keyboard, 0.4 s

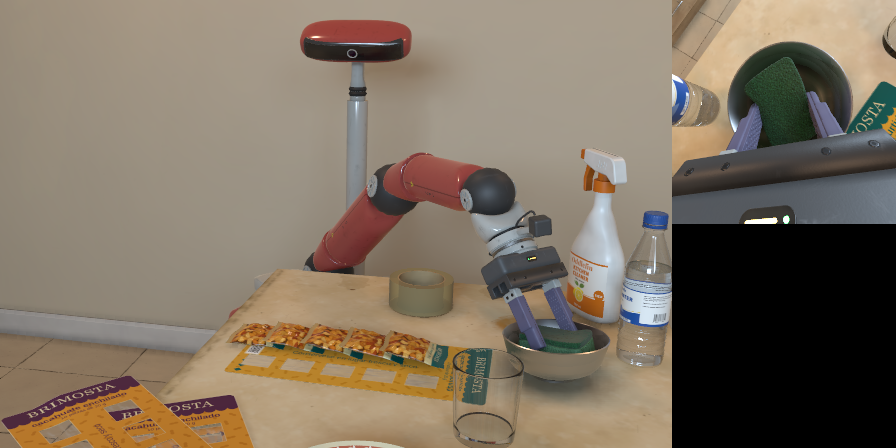R 298 410 939, 33 76 -55, -85 -1 -53, 55. Camera 463, 0 26 97, 100 -1 0

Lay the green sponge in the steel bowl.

> a1 r2 w1 z25
